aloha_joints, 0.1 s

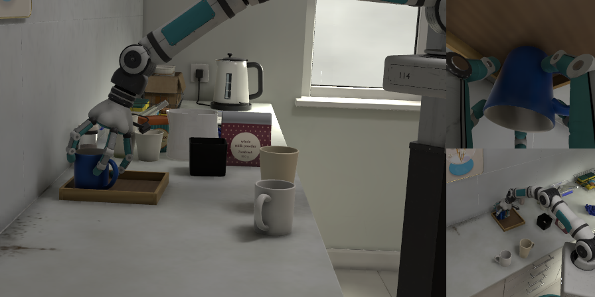R joints 47 73 54 16 32 -93, 632 -552 74, 37 -18 -91, 79 58 20, 91, tips 0 -53 146, 51 -16 146, 31 43 147, -32 44 146, -50 -16 146. Torso joints 781. Camera 1503 757 429, -69 -70 -20, -72 69 4
[0.814, 1.269, 0.941, 0.275, 0.551, -1.622, 0.58, 0.000, -0.053, 0.146, 0.051, -0.016, 0.146, 0.031, 0.043, 0.147, -0.032, 0.044, 0.146, -0.050, -0.016, 0.146, 0.781]

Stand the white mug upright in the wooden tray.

[0.813, 1.255, 0.954, 0.274, 0.552, -1.621, 0.57, 0.000, -0.053, 0.146, 0.051, -0.017, 0.146, 0.032, 0.044, 0.147, -0.032, 0.044, 0.146, -0.052, -0.017, 0.146, 0.781]
